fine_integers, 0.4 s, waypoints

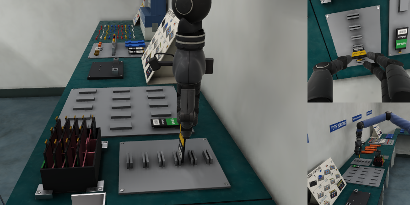R 778 -431 104, 2 2 -100, 39 92 2, 36, tips 0 -30 177, 15 31 178, -15 25 177. Camera 535 -1007 416, 25 89 -39, 96 -27 0
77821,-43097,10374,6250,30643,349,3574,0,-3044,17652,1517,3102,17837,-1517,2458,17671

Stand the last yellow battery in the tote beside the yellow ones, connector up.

71675,-42095,15866,6480,31320,295,2049,0,-2639,17550,1517,2411,17707,-1517,2491,17708
